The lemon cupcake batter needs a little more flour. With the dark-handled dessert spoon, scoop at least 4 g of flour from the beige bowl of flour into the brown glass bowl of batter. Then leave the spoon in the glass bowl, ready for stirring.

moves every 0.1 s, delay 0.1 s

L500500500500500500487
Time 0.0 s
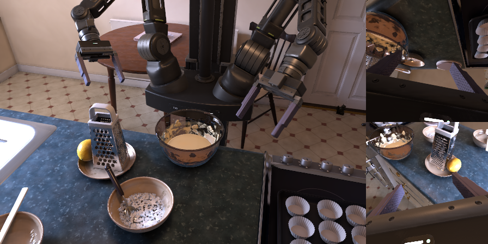C535 R436620475537558427421479443110e468546576 L550621414445568451563496422110e603549526

L497499499501496503500
L492497497503490508474
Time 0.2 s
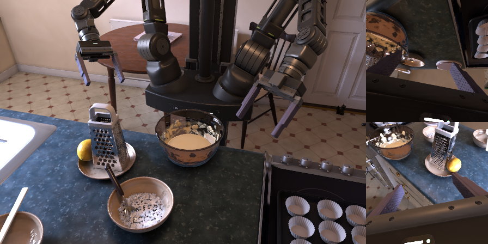C535 R436621475537558427421479443110e468546576 L549621414445567451565497424106e603549526

L490496496503487510500
L489496495503486511474
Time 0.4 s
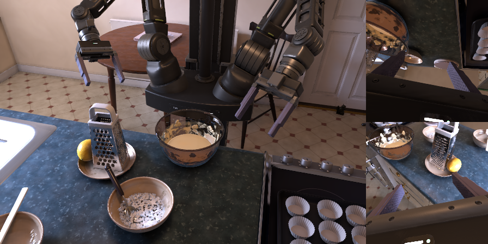C535 R436621475537558427421479443110e468546576 L548621413444565448570503429093e603549526

L489496495504486511500
L489496495505486511479
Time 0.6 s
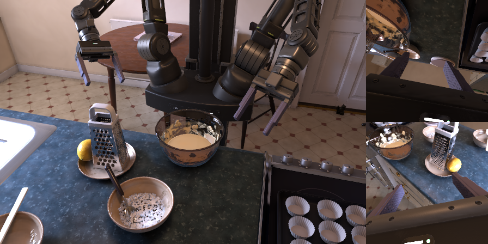C535 R436621475537558427421479443110e468546576 L545620411445561443578513439071e603549527

L487496495504487511500
L487496495504487511482
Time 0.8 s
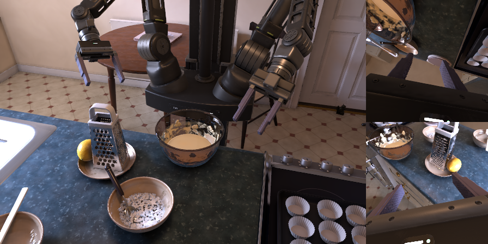C535 R436621475537558427421479443110e468546576 L543619410446559440582520446058e602549527

L486496496505487512500
L485496496505487512482
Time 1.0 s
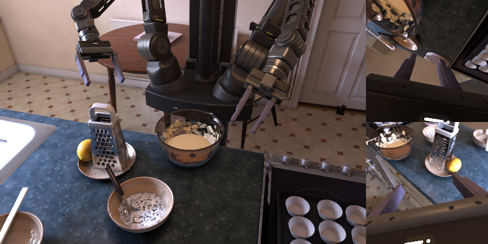C535 R436621475537558427421479443110e468546576 L540618409447557437585529456045e602548526

L485496496505487512500
L484496496505488512500
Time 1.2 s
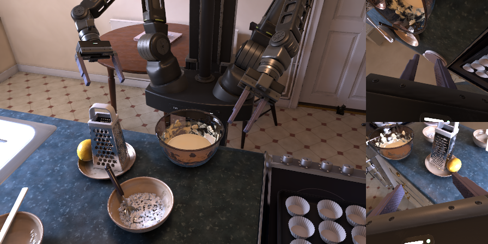C535 R436621475537558427421479443110e468546576 L535617408449554433586541468031e600548525

L483495496505488512500
L482495496506488512500
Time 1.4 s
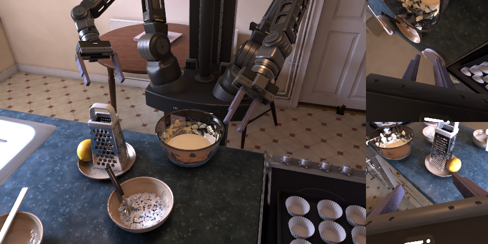C535 R436621475537558427421479443110e468546576 L531616407451552430584550478031e599547524

L481495496506489513500
L480495496506489513500
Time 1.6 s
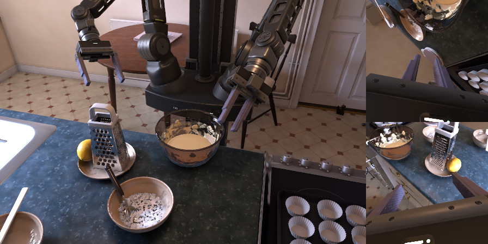C535 R436621475537558427421479443110e468546576 L527616406452551428580559488031e598546522

L478495496507489513500
L476495496508490513500
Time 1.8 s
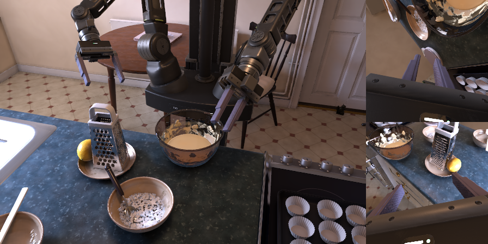C535 R436621475537558427421479443110e468546576 L522615405453550427574567499031e596545519

L473494496508491513500
L472494497508491513500
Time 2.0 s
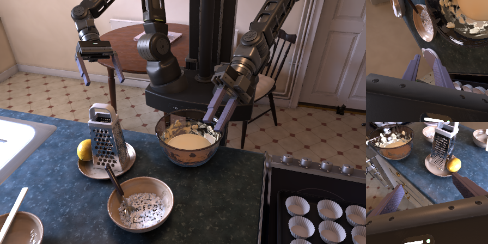C535 R436621475537558427421479443110e468546576 L516614404453550427567574508031e593544516

L469494497509492513500
L466494497510493512500
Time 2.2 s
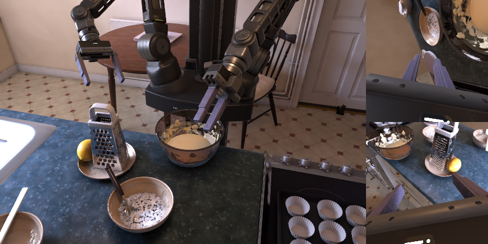C535 R436621475537558427421479443110e468546576 L511613403454550427560578516031e592544514

L463495496512494512500
L459497497513495512500
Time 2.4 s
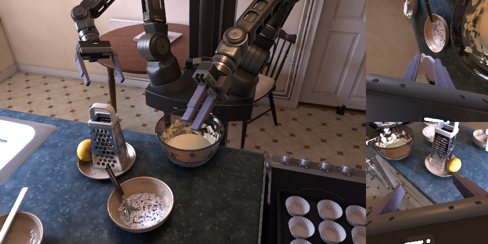C535 R436621475537558427421479443110e468546576 L503612403453552429552582525031e590544509

L456499497514496511500
L453500497515498509500e483506463
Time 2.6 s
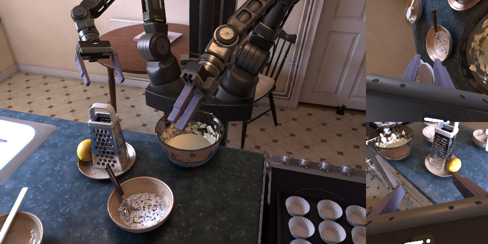C535 R436621475537558427421479443110e468546576 L494612402451555433543583536031e586544503

L450505497516499506500e482511456
L451511496518500504500e478517452
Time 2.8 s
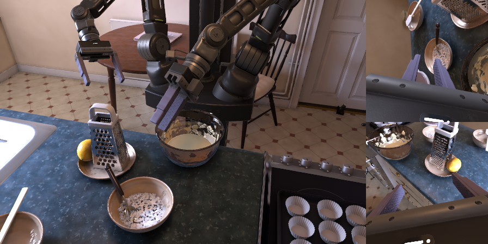C535 R436621475537558427421479443110e468546576 L480613400448561441537579549031e580547489

L453518495518501503500
L459527493517500502500
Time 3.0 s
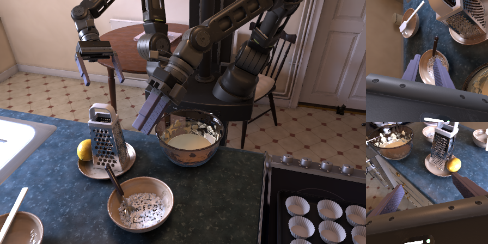C535 R436621475537558427421479443110e468546576 L469617399446568451536572560031e575551478

L471533492513500500500
L483535490506502498500
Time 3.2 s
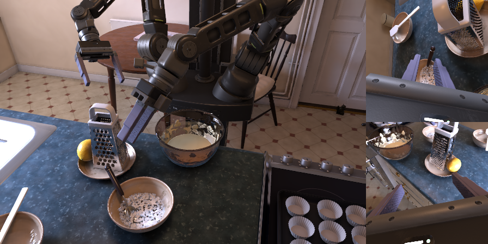C535 R436621474537558427421479443110e468546576 L462625397446574459536564567031e569557469

L493525492
L499510497
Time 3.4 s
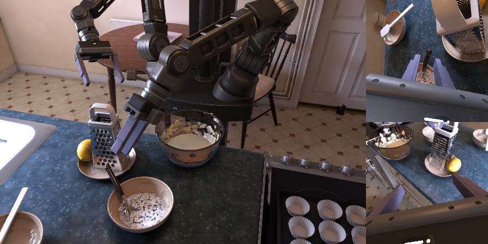C535 R436621474537558427421479443110e468546576 L459631395447575460538563568031e566561465

L502500501499500500500
hold
